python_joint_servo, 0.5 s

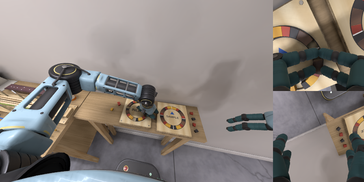R joints 105 103 -83 135 103 -108 -31, 294 -374 207, 0 0 -100, 42 91 0, 112, tips 19 -66 131, 19 66 131, -19 66 131, -19 -66 131. L joints 89 20 -105 107 -106 71 -26, 416 -10 32, 18 -8 -98, -46 -89 -1, 0, tips 19 7 108, 19 -6 108, -19 -13 110, -19 12 110. Torso joints 728. Base. Camera 130 11 546, 65 12 -75, 17 -98 0
right.servo_j([1.840, 1.794, -1.453, 2.353, 1.805, -1.876, -0.546])
right.gripper.move(0.112)
right.move_thumb(0.019, -0.066, 0.131)
right.move_index(0.019, 0.066, 0.131)
right.move_middle(-0.019, 0.066, 0.131)
right.move_ring(-0.019, -0.066, 0.131)
left.servo_j([1.555, 0.349, -1.826, 1.874, -1.853, 1.240, -0.456])
left.gripper.move(0.000)
left.move_thumb(0.019, 0.007, 0.108)
left.move_index(0.019, -0.006, 0.108)
left.move_middle(-0.019, -0.013, 0.110)
left.move_ring(-0.019, 0.012, 0.110)
torso.move(0.728)
base.move(0.000, 0.000, 0.000)

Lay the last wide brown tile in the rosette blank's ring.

right.servo_j([1.840, 1.795, -1.454, 2.353, 1.805, -1.875, -0.547])
left.servo_j([1.552, 0.345, -1.825, 1.870, -1.858, 1.234, -0.454])
left.move_thumb(0.019, 0.006, 0.108)
left.move_index(0.019, -0.005, 0.108)
left.move_middle(-0.019, -0.008, 0.108)
left.move_ring(-0.019, 0.008, 0.107)
